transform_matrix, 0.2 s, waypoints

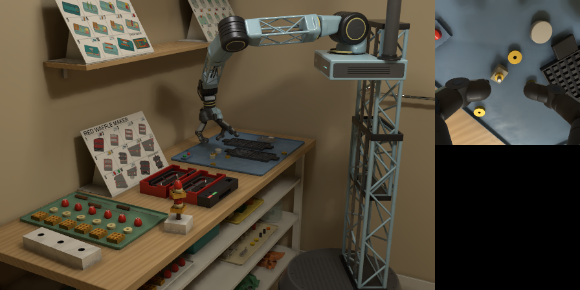R 639 -249 90, -8 -1 -100, -90 -43 8, 39, tips 0 -32 157, 30 124 157, 0 30 160, -30 125 157. Camera 612 2224 825, 0 -96 -29, -100 0 0
matrix: 0.428 -0.901 -0.076 0.639 -0.904 -0.428 -0.015 -0.249 -0.019 0.075 -0.997 0.090; gripper: 0.039; thumb: 0.000 -0.032 0.157; index: 0.030 0.124 0.157; middle: 0.000 0.030 0.160; ring: -0.030 0.125 0.157

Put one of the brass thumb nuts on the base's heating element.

matrix: 0.409 -0.910 -0.072 0.629 -0.912 -0.408 -0.033 -0.270 0.001 0.079 -0.997 0.056; gripper: 0.040; thumb: 0.000 -0.033 0.158; index: 0.030 0.125 0.157; middle: 0.000 0.031 0.160
